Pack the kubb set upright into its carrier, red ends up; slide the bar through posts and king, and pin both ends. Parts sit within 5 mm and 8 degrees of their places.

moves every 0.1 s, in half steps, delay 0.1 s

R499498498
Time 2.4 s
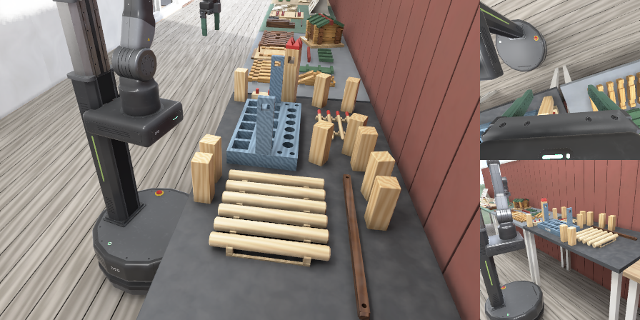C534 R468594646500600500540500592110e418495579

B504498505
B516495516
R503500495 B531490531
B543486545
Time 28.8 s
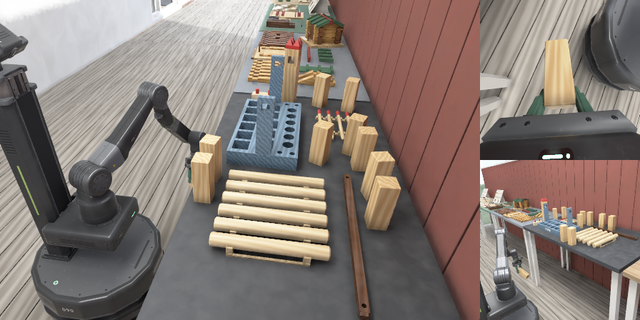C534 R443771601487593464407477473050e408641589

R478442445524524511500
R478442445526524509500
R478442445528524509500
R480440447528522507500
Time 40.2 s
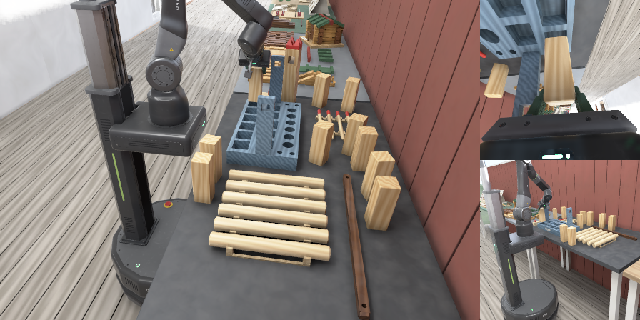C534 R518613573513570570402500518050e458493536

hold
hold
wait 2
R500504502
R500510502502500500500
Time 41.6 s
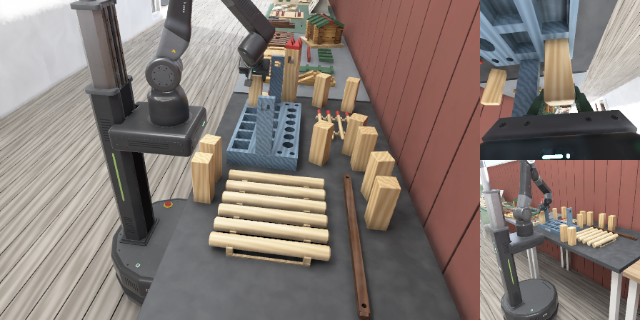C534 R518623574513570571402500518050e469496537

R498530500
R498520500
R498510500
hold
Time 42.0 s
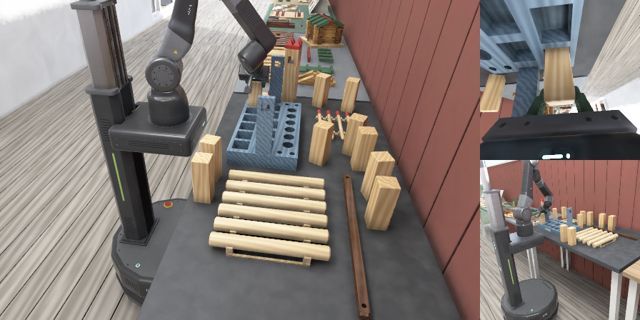C534 R518627574513570571402500519050e475498537

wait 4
R498498498
hold
hold
R498498500
hold
R498500500500498500510
R498500500500498500507
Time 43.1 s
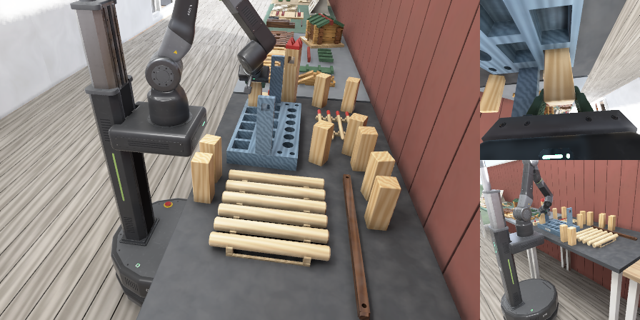C534 R517627574513570571402500518050e475498537

hold
hold
hold
hold
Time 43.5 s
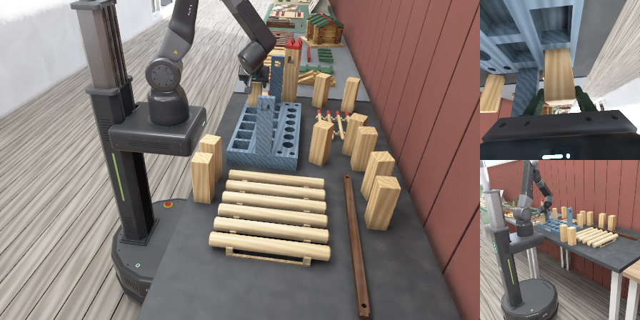C534 R517627574512570571402500518057e475498537

R500494500
R500484500
R498466500
R498444498
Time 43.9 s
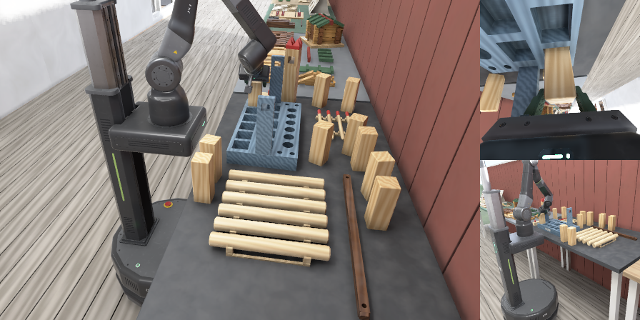C534 R518623574512570571402500518057e471496537

R498428498
R498422500
R500420500500500500519
R500418500
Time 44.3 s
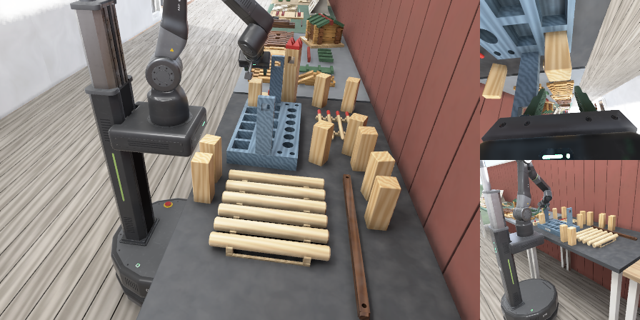C534 R517609574513570571402500518057e452492536

R504420500
R510428499
R534440496498502500500
R564458492490508505500
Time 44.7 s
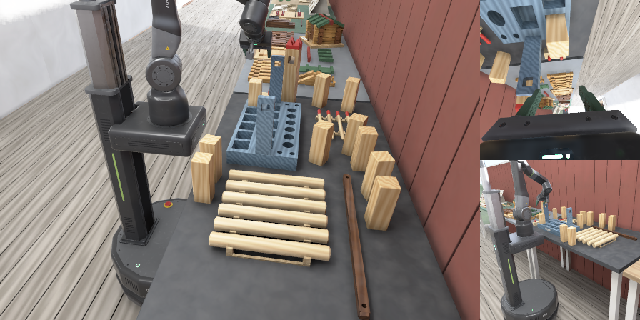C534 R519593574513570570402500518076e440491535

R589478487484512507500
R605496486478514509500
R613508488475516511500
R614514494473518512500
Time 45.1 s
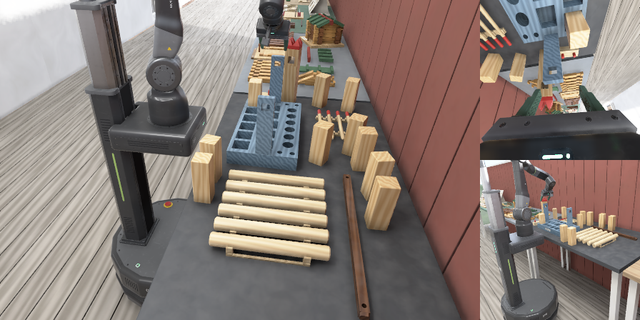C534 R539589571514580559404497527076e454492537

R609518506473520512500
R605522522473520512500
R600526536471520512500
R591528549471520512500
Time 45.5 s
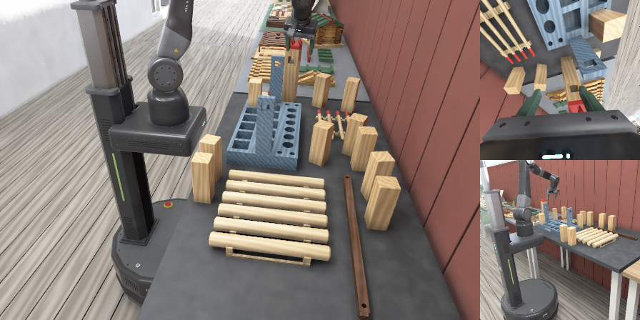C534 R562593573512591540409494541076e475498545

R581530560473520512500
R576534568473518512500
R570542568473518512500
R562552563475518511500
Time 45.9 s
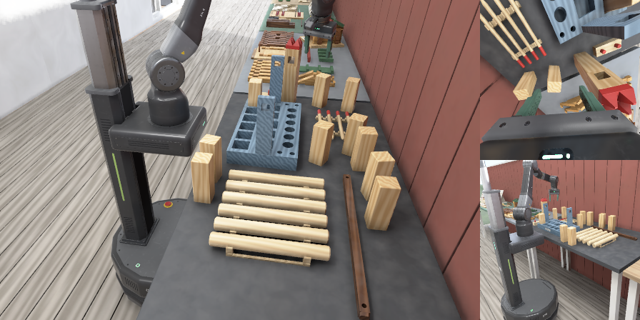C534 R580600587507598518416496554076e494511560

R547558547478516509500
R526562529482512507500
R511554511488508505500
R500538502494504502500
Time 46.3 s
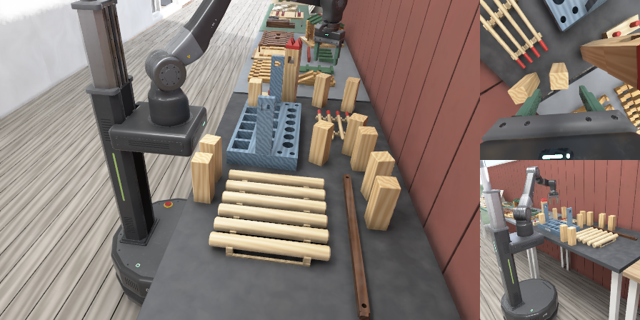C534 R589613596501600502423499563076e505524570

R498520498
hold
R498500498
hold
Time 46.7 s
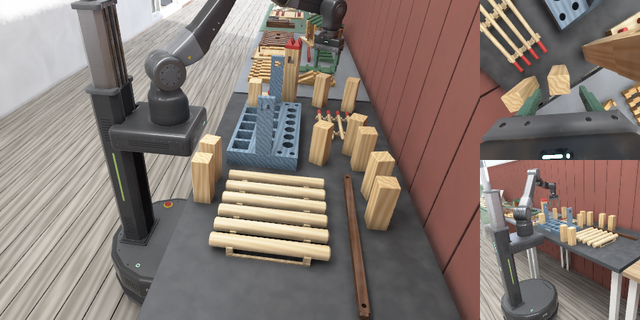C534 R589617596500600500423500564076e506525571

hold
hold
hold
R498496496
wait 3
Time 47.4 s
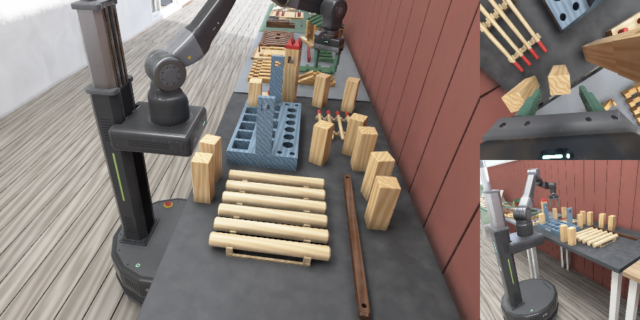C534 R589617596500600500423500564076e506525571

R498504498
R498512498
R498526498
R498536498498500500500
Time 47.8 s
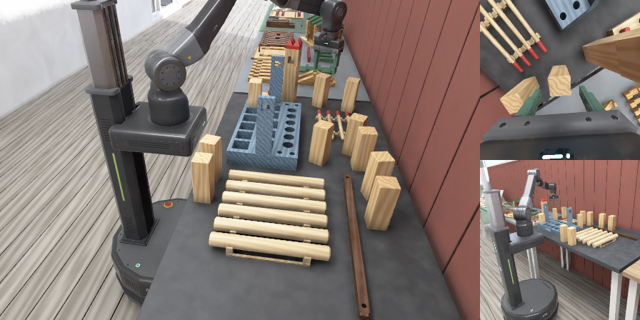C534 R590620596500600500423500564076e507526571

R498542498
R498540498
R498528496
R498516498
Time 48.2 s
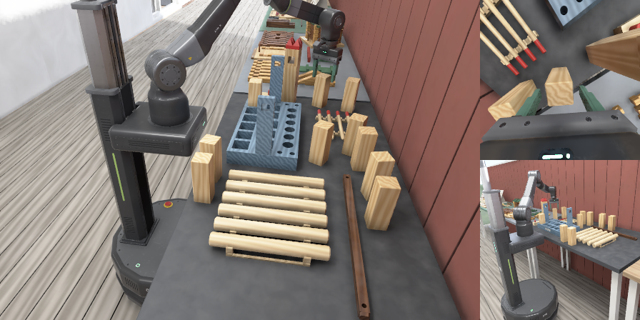C534 R590629595500600499423500564076e509529572

R496508498
hold
hold
R498496498500500500460
R498498498500500500460
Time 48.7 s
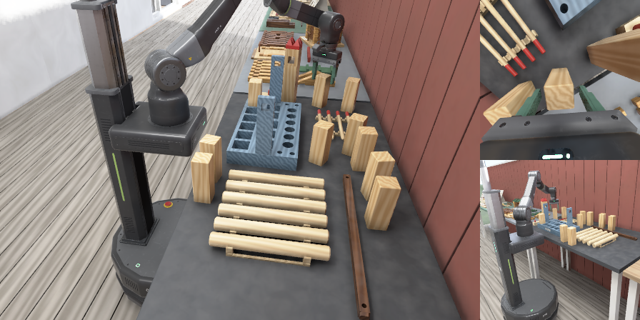C534 R589630595500600499423500564076e510529573

R498498498502500500460
R498498498502500500460
R498498498500500500460
R498498500500500500490
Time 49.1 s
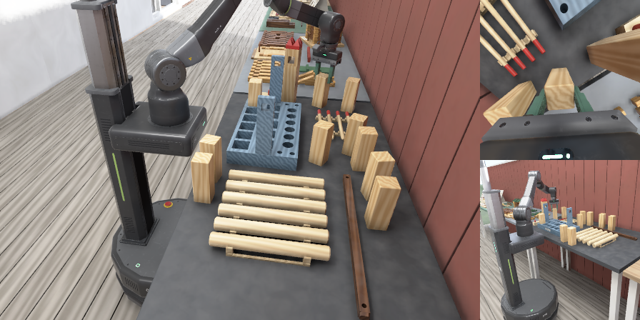C534 R589630595500600500423500564050e510530572

R498498500500500500490
R498498498500500500490
hold
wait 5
R498488498
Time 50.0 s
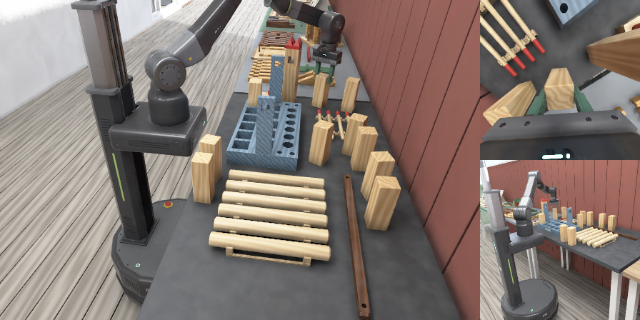C534 R589630595499600500423500564050e510530572

R498476498
R498456498500498498500
R496440494500496498500
R485428481500492500500
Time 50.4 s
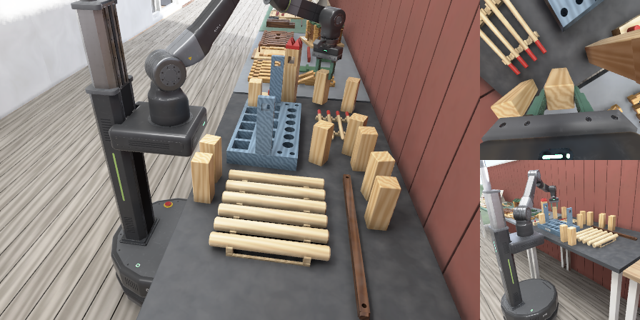C534 R589622595500600500422500563050e507526571

R472428462500490500500
R459434442500488500500
R448442427500486500500
R443452419500486500500
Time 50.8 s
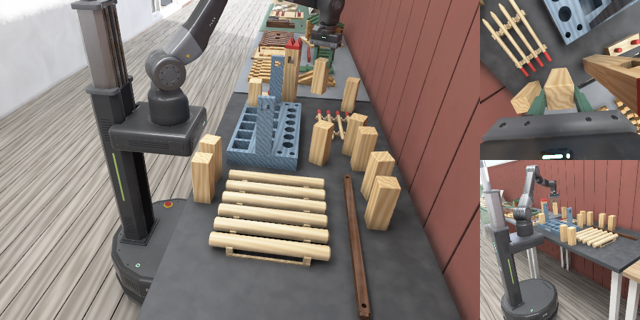C534 R582608584500600500417500556050e498515563

R441458415500486500500
R439464415500486500500
R435466415500486500500
R428464424498486502500
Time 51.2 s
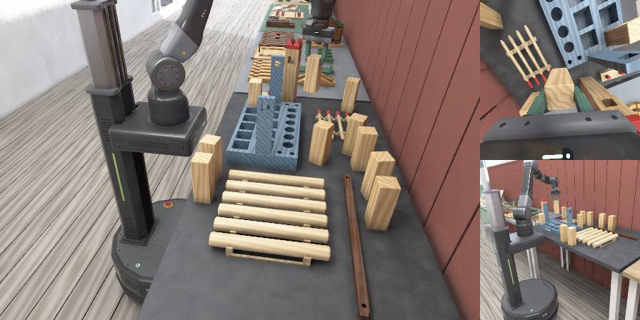C534 R567600564501600500411500546050e485504552

R420458438498484502500
R411454457500484500500
R404452471500484500500
R401454485498486500500
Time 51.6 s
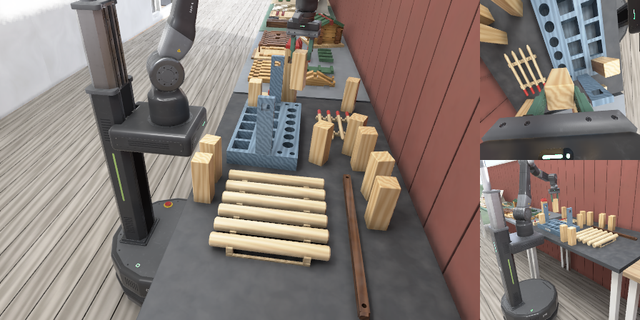C534 R550592556501600500407501536050e466495545

R400456496498486500500
R398462500500486500500
R398472500500486502500
R406492499500488502500
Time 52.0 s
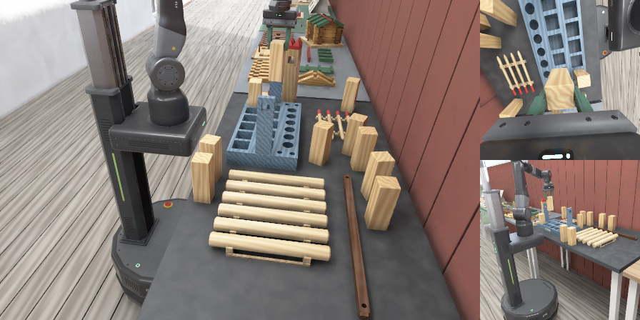C534 R529584555501600500403501526050e445491538

R420514498500490500500
R440538499500490500500
R456558500500492502500
R476578499500496502500
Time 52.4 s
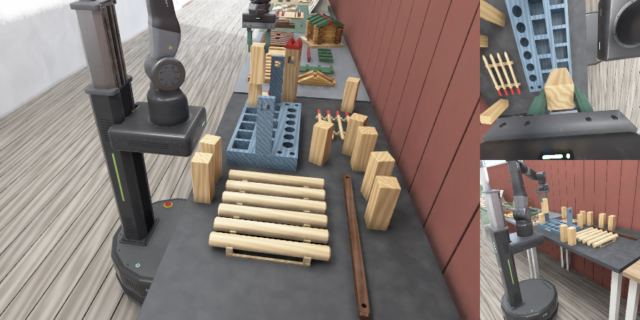C534 R515592555501600500402501519050e436491534

R490590499500498500500
R498582500
R498566500
R498546500
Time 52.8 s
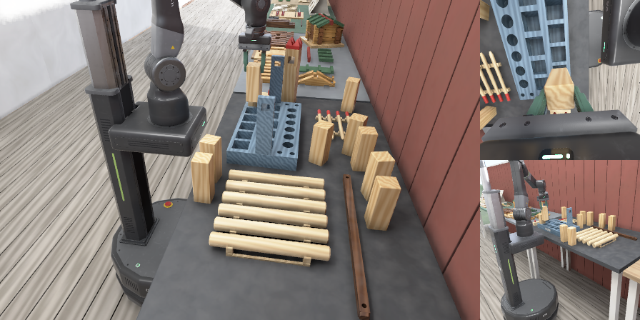C534 R514609555501600499402501518050e445491539

R500528498
R500512498
hold
hold
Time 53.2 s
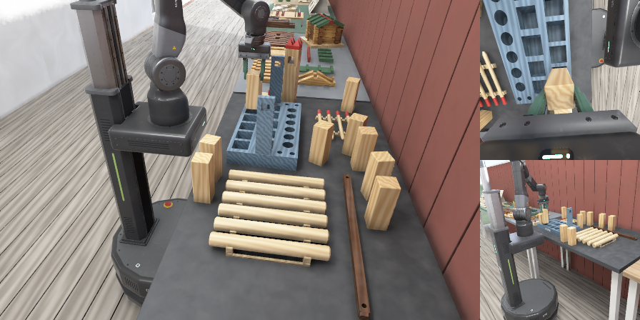C534 R514613555501600499402501518050e448491540

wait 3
R500500500
hold
hold
R500498500
hold
hold
R500504498
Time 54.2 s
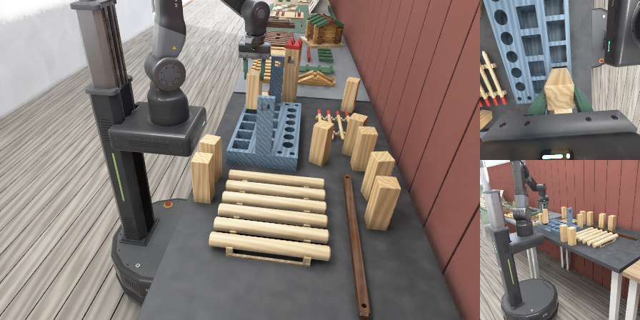C534 R514614555501600499402501518050e448491541

R500510498502500502500
R500514500
R502514500
R500514500
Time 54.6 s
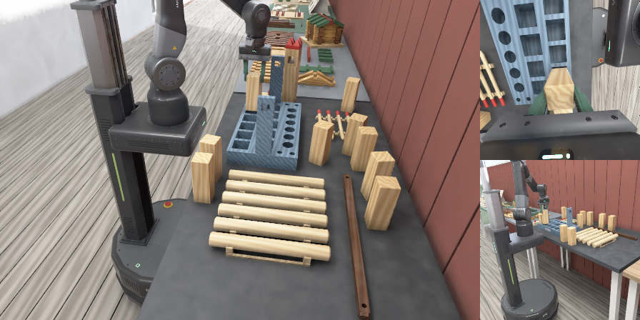C534 R514616555500600500402500518050e451492542

R498514498
R498516498
R498522498
R500530500
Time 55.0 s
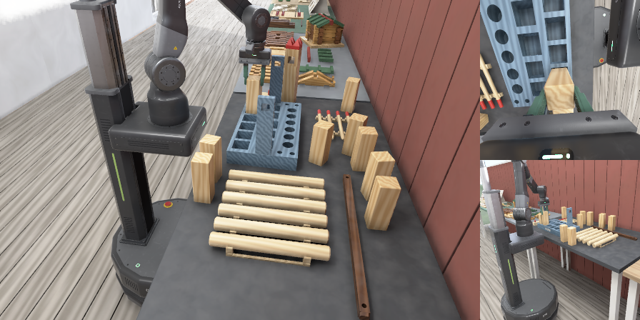C534 R514620555500600500402500518050e454492543

R500534500
R500528500
R498520498
hold
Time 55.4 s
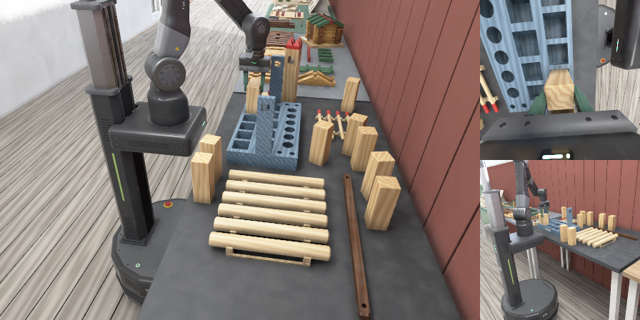C534 R514627555500600500402500518050e460494546

hold
R500498500
hold
R498500500500500500510
R498498498500500500507
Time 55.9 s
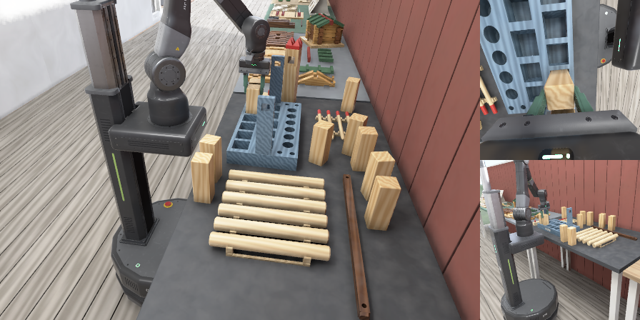C534 R514627555500600500402500518050e460494546

hold
hold
R500498500
R500490500
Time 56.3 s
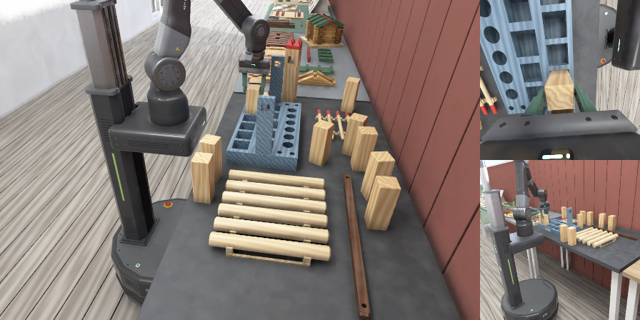C534 R514627555500600500402500518057e460494546

R500478500
R500462498
R502450496
R511454481
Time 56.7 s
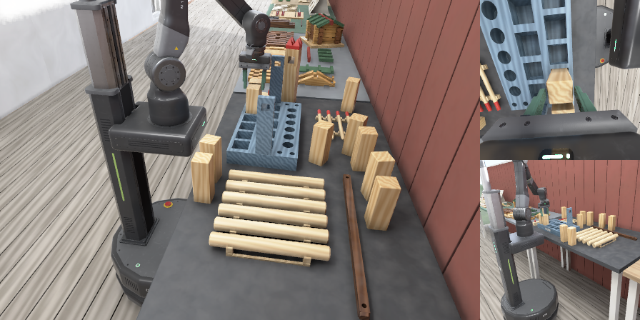C534 R514620555500600500402500518057e454492543

R524466465500500500520
R543480442
R556488425
R563494414502504500500
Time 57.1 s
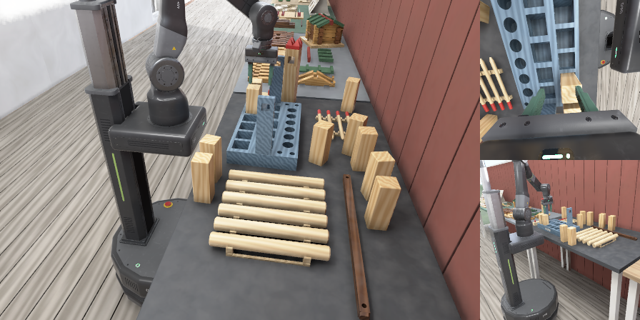C534 R523614543500600501402500518077e456493540

R565500410504510498500
R567504410506516496500
R569504410510520493500
R569504410512524493500
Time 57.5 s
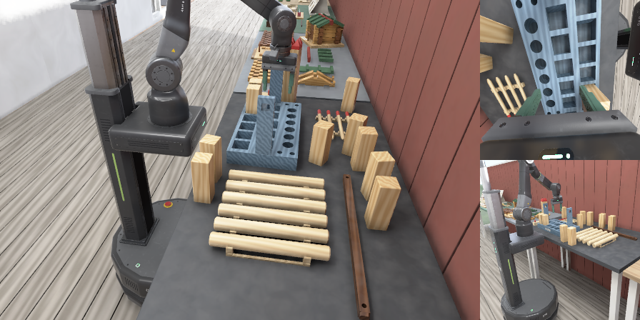C534 R537615524502600506404500529077e468495535

R569504410512526493500
R569506412512526493500
R567504412512524493500
R567504412512524493500
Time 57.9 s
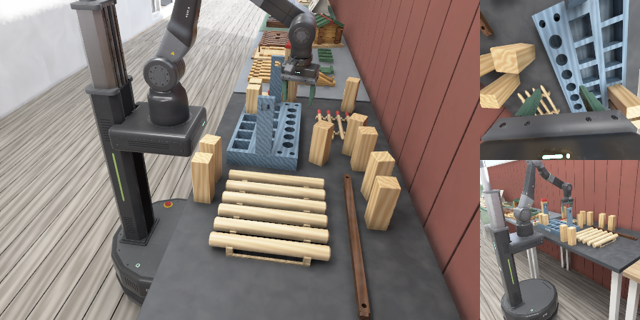C534 R552616505508599515411501546077e481501526

R565504416512522493500
R556502427510518495500
R545500439506514496500
R530500460502510498500
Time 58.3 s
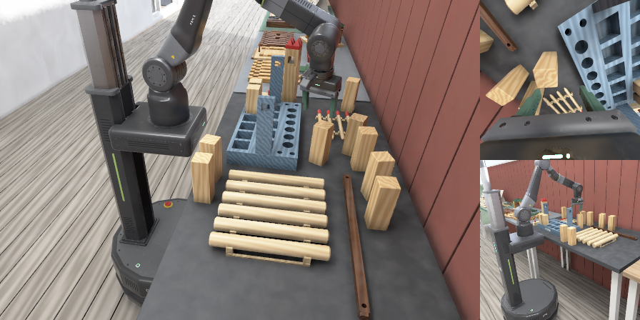C534 R565617489514597521419500558077e490507516

R517500477502506498500
R507500490
hold
hold
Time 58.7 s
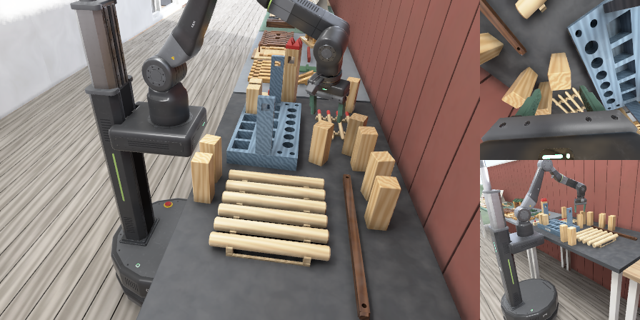C534 R568617486515597521420500560077e492509514

hold
hold
R498498502
R496498504
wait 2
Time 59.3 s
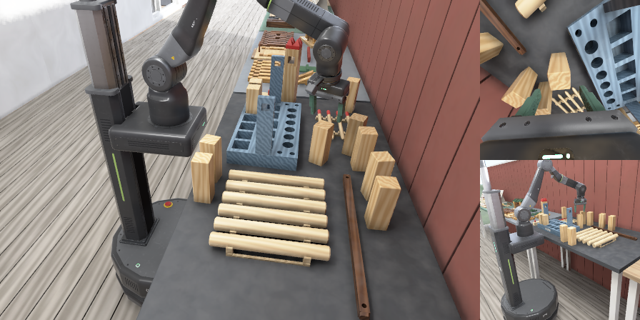C534 R567617486516597521420500560077e492509514

hold
R498504500
R498512500
R498526500
R498538500
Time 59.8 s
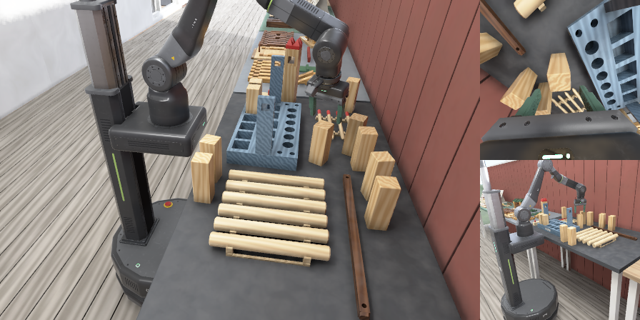C534 R567621486515597521420500560077e494510514

R498542500
R498540500
R498530500
R498518502
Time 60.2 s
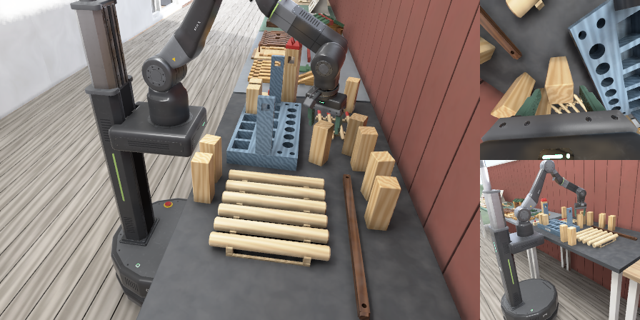C534 R568629486515597521420500560077e497513512

R498508502
hold
hold
R498498500498500500460
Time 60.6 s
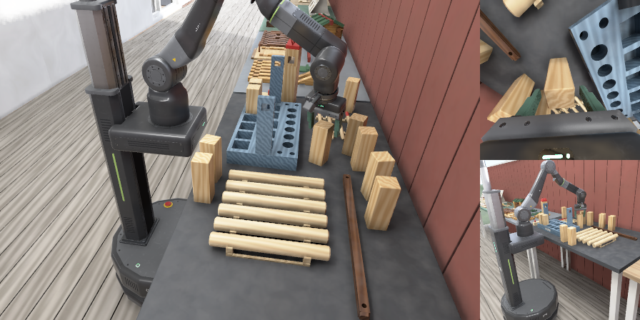C534 R568630486515597521420500560077e498513512

R498498500498500500460
R498498502500500500460
hold
R498498500500500500460
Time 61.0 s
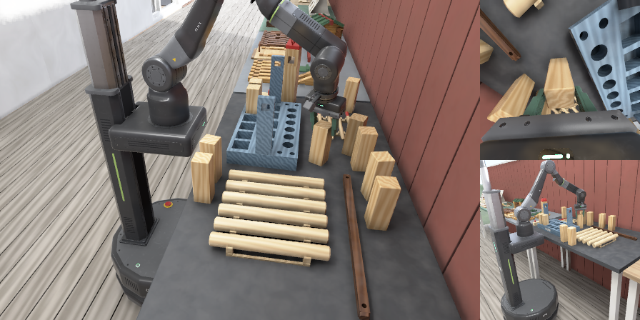C534 R567630486515597521420500560050e498513512

R498498500500500500490
R498498500500500500490
R498498502500500500490
hold
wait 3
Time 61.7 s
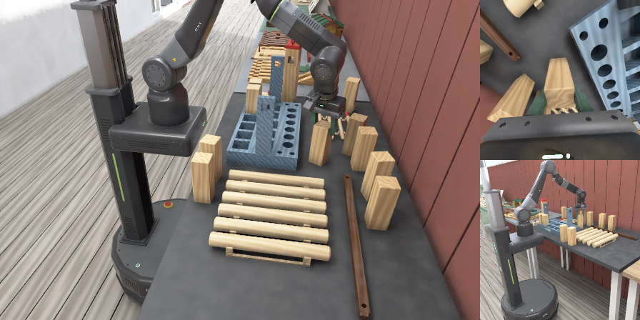C534 R567630486515597521420500560050e498513512

R498490500
R498478500
R496458504
R495444512
R488436529
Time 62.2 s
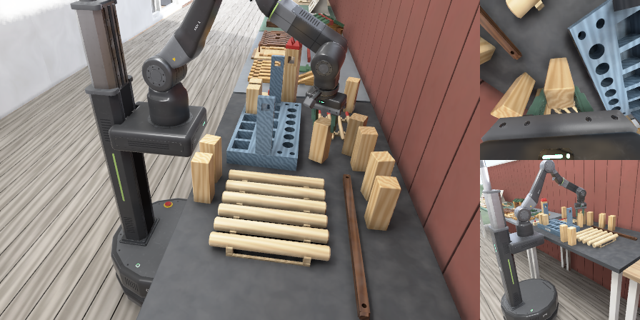C534 R567624486515597521420500560050e494510514

R479438547500498498500
R468452572500494500500
R463468588500490500500
R461484596500486500500
